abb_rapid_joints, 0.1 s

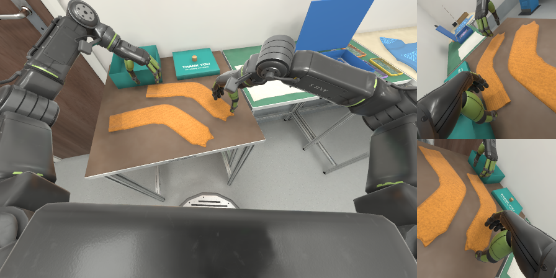R joints 82 38 -74 117 -113 72 -143, 453 -41 60, 1 1 -100, 75 66 2, 63, tips 14 8 125, 21 86 125, 4 86 125, -12 86 122, -28 90 109. L joints 79 42 -59 60 105 -89 -64, 568 264 57, 0 -1 -100, -14 99 -1, 59, tips 15 -10 124, 21 -84 126, 4 -84 125, -12 -85 122, -27 -83 111. Torso joints 264. Base. Camera 90 3 416, 51 2 -86, 3 -100 0
T_ROB_R: MoveAbsJ [82.0,38.1,-74.0,116.7,-113.2,71.6,-142.8], vmax, fine, tool0;
T_ROB_R: g_MoveTo 63.3;
T_ROB_R: Set_thumb [14.5,7.6,124.7];
T_ROB_R: Set_index [21.0,85.9,125.3];
T_ROB_R: Set_middle [4.1,85.9,125.1];
T_ROB_R: Set_ring [-12.4,86.5,121.7];
T_ROB_R: Set_little [-27.7,90.0,109.0];
T_ROB_L: MoveAbsJ [78.6,41.9,-59.4,60.2,105.1,-89.5,-64.2], vmax, fine, tool0;
T_ROB_L: g_MoveTo 58.7;
T_ROB_L: Set_thumb [15.2,-10.1,124.4];
T_ROB_L: Set_index [21.0,-84.0,125.7];
T_ROB_L: Set_middle [4.1,-83.7,125.4];
T_ROB_L: Set_ring [-12.4,-84.9,121.6];
T_ROB_L: Set_little [-27.0,-82.9,110.9];
Set_torso [263.5];
Set_base [0.0,0.0,0.0];

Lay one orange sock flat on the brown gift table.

T_ROB_R: MoveAbsJ [79.0,38.9,-75.7,117.6,-116.5,69.4,-142.7], vmax, fine, tool0;
T_ROB_R: g_MoveTo 63.1;
T_ROB_R: Set_thumb [14.6,7.4,124.7];
T_ROB_R: Set_index [21.0,86.1,125.7];
T_ROB_R: Set_middle [4.1,85.5,125.4];
T_ROB_R: Set_ring [-12.5,86.0,121.7];
T_ROB_R: Set_little [-27.5,89.4,109.3];
T_ROB_L: MoveAbsJ [75.3,42.5,-59.1,61.7,104.7,-87.1,-65.3], vmax, fine, tool0;
T_ROB_L: g_MoveTo 58.5;
T_ROB_L: Set_thumb [15.3,-9.9,124.4];
T_ROB_L: Set_index [20.9,-84.2,125.7];
T_ROB_L: Set_middle [4.1,-83.5,125.3];
T_ROB_L: Set_ring [-12.4,-85.3,121.6];
T_ROB_L: Set_little [-27.9,-86.3,109.4];
Set_base [0.1,0.1,0.0];
